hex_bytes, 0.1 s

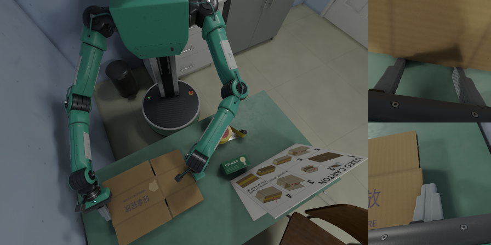R -353 814 -76, 34 64 -69, -89 -1 -45, 0. L 18 865 122, -7 100 -4, -45 0 89, 70. Base. Camera 1658, -3 91 41, 100 3 0

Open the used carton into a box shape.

8BD7C775F800800800FF584380280280A84F8015D1800800800
